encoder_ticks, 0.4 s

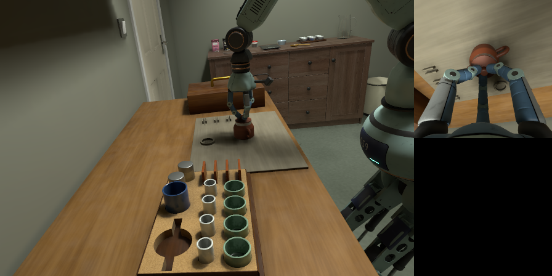R joints 19 24 110 5 37 -65, 422 -150 89, 1 0 -100, 74 67 1, 11, tips 0 -12 147, 14 8 146, -11 6 146. Torso joints 255. Base. Camera 520 782 437, 3 -91 -41, -99 1 -11
2263,2326,3300,2104,2465,1312,11,0,-12,147,14,8,146,-11,6,146,255,0,0,2048

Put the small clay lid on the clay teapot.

2263,2326,3300,2104,2464,1312,10,0,-12,147,14,8,146,-11,7,147,255,0,0,2048
